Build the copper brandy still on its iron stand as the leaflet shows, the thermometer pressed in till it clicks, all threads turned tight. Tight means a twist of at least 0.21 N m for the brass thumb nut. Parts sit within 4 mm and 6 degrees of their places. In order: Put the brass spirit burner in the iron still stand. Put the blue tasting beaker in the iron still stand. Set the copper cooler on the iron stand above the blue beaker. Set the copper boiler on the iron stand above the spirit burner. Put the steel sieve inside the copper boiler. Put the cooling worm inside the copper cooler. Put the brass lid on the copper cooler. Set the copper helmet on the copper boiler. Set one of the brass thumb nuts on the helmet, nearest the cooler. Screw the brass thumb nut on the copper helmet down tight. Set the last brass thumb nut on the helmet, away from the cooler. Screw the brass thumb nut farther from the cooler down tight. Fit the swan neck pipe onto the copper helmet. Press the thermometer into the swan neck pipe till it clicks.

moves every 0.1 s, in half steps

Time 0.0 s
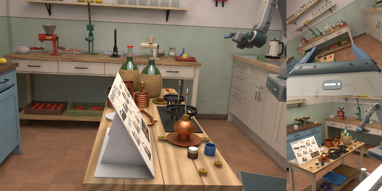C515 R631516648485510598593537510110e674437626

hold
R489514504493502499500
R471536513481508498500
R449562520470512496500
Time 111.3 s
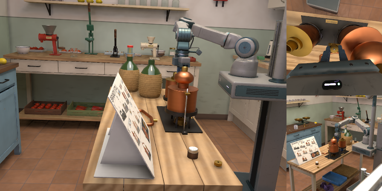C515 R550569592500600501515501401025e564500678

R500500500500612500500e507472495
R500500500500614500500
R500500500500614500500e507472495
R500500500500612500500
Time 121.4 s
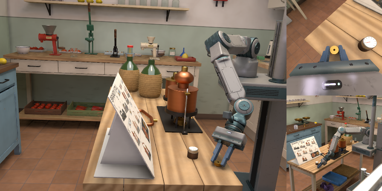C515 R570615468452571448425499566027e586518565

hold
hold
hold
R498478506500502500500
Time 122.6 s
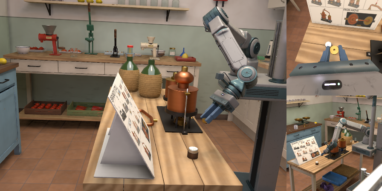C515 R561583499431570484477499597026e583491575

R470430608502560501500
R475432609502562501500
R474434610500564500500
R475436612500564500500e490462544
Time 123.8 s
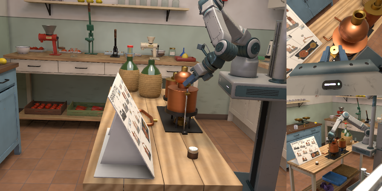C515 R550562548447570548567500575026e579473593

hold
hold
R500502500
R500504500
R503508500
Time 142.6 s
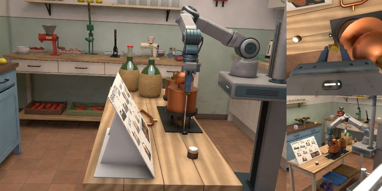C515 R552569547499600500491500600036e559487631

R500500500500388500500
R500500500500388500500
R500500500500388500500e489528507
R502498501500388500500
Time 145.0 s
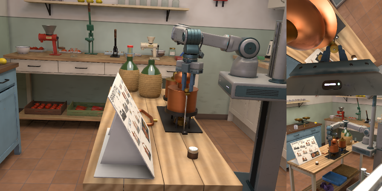C515 R552569546499600501581501441025e553509634

R500498500500548500500e500498500
R500498500500590500500
R499498502500610500500e502490501
R499498502500612500500
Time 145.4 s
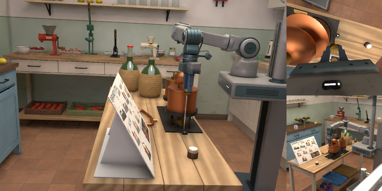C515 R552569546500600501528501404025e553508634

R499500502500612500500
R499500502500612500500e503484500
R499500502500612500500
R499500502500612500500e503486500
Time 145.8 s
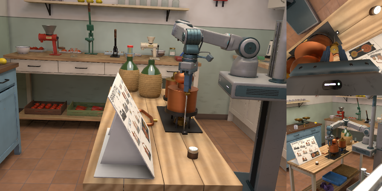C515 R552569546500600500447500415025e554504634

R500500500500614500500
R500500500500614500500
R500500500500612500500e505478497
R499500502500612500500
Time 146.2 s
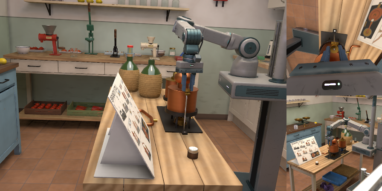C515 R552570546500600500401500483025e555500634

R499500502500614500500e505480497
R499500502500614500500
R499500502500612500500
R499500502501612498500e508478494
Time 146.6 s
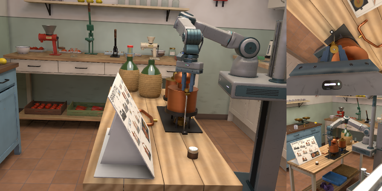C515 R552570546499600500422500563025e556494633

R499500502501614498500
R499500502500614500500e509476492
R499500502502612501500
R499500502502612501500
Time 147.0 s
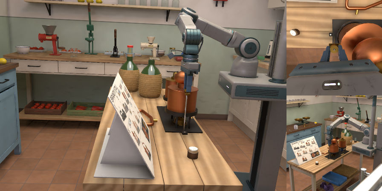C515 R552570546500600500495500600025e558489631

R499500502502614501500e515468489
R499500502502614501500
R499500502500612500500
R499500502500612500500e516470487
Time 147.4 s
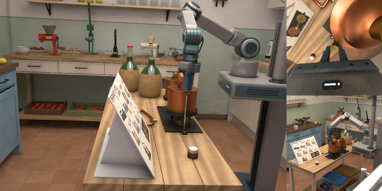C515 R552569546499600500572501570025e562482629

R499500502501614498500
R499500502501606498500
R499500502502566501500
R499498502502524501500
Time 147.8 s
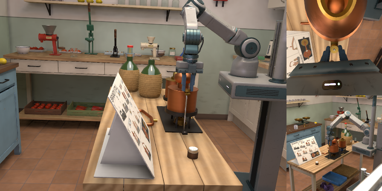C515 R552569546499600500599501516025e565476626

hold
hold
R499498502500500500511
R499498502500492500500e495508503
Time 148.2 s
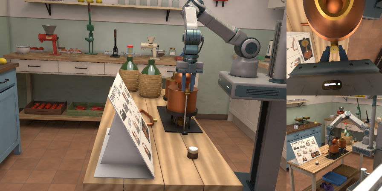C515 R552569547499600500599501515037e565476626

R499498502500452500500e487520510
R500500500500408500500
R503500500500388500500
R501500498500386500500e481534513
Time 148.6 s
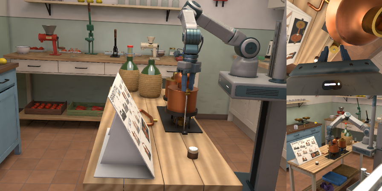C515 R552569547500600500568500573036e562480628

R500500500500386500500
R499502502500386500500e484534513
R502500501500386500500
R500500500500386500500e487532510
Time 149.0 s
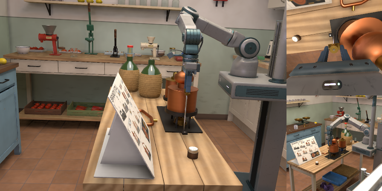C515 R552569547500600500489499599036e559488631

R500500500500386500500
R500500500500386500500e488530508
R500498500500386500500
R500500500500386500500e491528505
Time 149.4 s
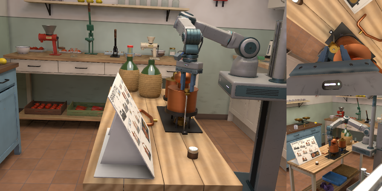C515 R552569547500600501418499557036e556494632

R501500498500386500500
R500500500500386500500e492528506
R500500500498386499500
R500500503500386500500
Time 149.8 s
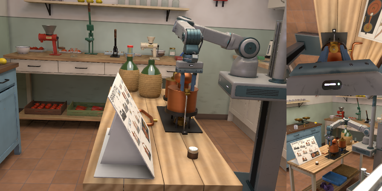C515 R552569546500600500403500475036e555500633

R500500500500386500500e495522503
R500500500500386500500
R500500500500386500500e495522503
R502498501500386500500
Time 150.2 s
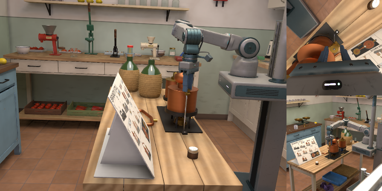C515 R552569547499600501455500411036e554504634

R500500500500386500500e496522502
R500500500500394500500
R500500500500432500500
hold
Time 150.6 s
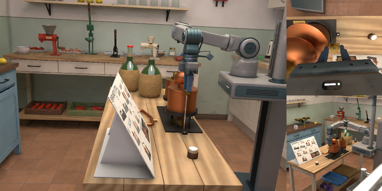C515 R552569546500600500516500401036e553507634

hold
hold
R500500500500500500485
R500500500500510500500
R500500500500550500500
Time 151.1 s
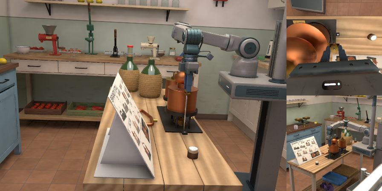C515 R552569546500600500513500401025e553507634

R500500500500590500500e501492498
R500500500500608500500
R500500500500612500500
R500500500500614500500e504482498
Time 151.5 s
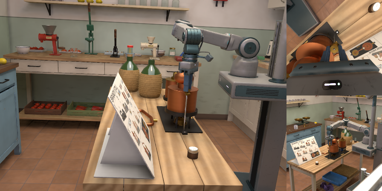C515 R552569546499600500442500418025e554503634

R500500500500614500500
R500500500500614500500
R500500500500614500500e505480497
R500500500500614500500
